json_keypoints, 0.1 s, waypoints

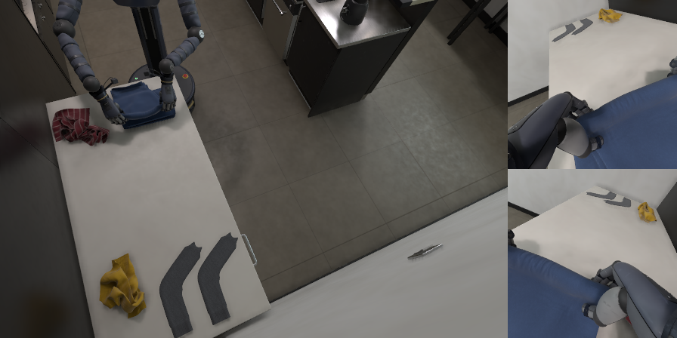R 700 -116 855, -16 31 -94, 96 25 -8, 22, tips 15 28 125, 21 65 125, 4 65 125, -13 65 122, -27 66 109. L 647 79 854, 1 -35 -94, -96 -26 8, 24, tips 15 -26 125, 20 -65 125, 4 -65 125, -13 -65 122, -27 -67 109. Base. Camera 1685 266 2252, -39 17 -90, 16 98 11
{"right": {"points": [719.7, -153.5, 967.6, 680.2, -121.7, 856.9, 720.5, -111.0, 853.5], "thumb": [14.7, 28.0, 124.5], "index": [20.8, 64.9, 125.1], "middle": [3.8, 64.9, 125.0], "ring": [-12.7, 65.1, 121.9], "little": [-27.3, 66.1, 109.1]}, "left": {"points": [645.8, 120.3, 966.1, 626.1, 72.9, 855.4, 668.3, 84.1, 851.8], "thumb": [14.8, -25.9, 124.9], "index": [20.3, -64.8, 124.8], "middle": [4.1, -64.6, 125.3], "ring": [-12.8, -65.3, 121.8], "little": [-27.3, -67.1, 109.4]}, "base": [0.0, 0.0, 0.000]}

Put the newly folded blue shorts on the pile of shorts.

{"right": {"points": [721.0, -153.6, 968.2, 678.9, -122.3, 857.5, 726.2, -109.9, 853.9], "thumb": [14.4, 23.2, 124.9], "index": [20.1, 69.0, 125.3], "middle": [3.8, 67.8, 125.9], "ring": [-12.7, 68.8, 121.9], "little": [-27.3, 70.9, 109.1]}, "left": {"points": [646.7, 120.5, 965.8, 626.5, 72.4, 855.3, 670.9, 84.1, 851.6], "thumb": [14.6, -25.6, 123.9], "index": [20.5, -67.9, 124.8], "middle": [4.4, -68.0, 125.1], "ring": [-12.8, -68.7, 121.8], "little": [-27.8, -70.6, 109.4]}, "base": [0.6, 0.0, 0.001]}
